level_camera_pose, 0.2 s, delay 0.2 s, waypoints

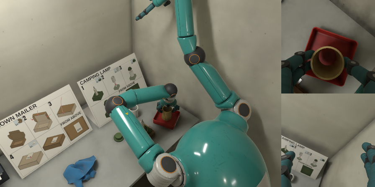R 21 444 1073, -61 60 51, 39 -33 86, 126, tips 0 -75 146, 12 74 147, -12 74 147. L 160 979 896, 5 95 31, 99 0 -15, 49, tips 0 33 145, 12 -33 147, -12 -33 147. Camera 1864, 0 69 73, 100 0 0
R505611518439560551539467586126t500500500i500500500m500500500 L540745474505595531599500485049t500500500i500500500m500500500

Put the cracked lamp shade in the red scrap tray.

L540748474505595531599500485034t500485496i500511498m500511498
